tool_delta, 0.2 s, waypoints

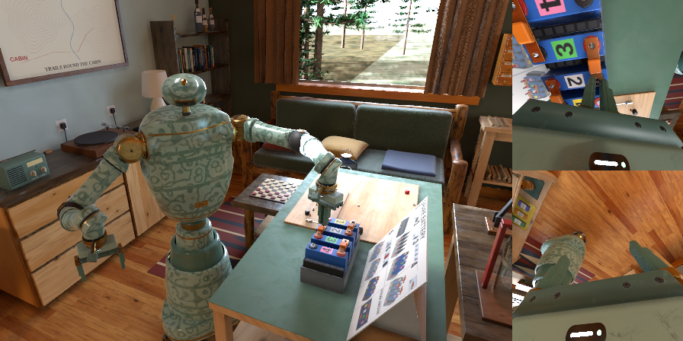R -518 755 889, -5 100 8, -87 0 -49, 110. L 220 652 1008, -1 100 1, -68 -1 73, 9. Base. Camera 802, -1 41 91, 100 2 0

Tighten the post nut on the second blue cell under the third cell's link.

L500500500500500501491 B500500500
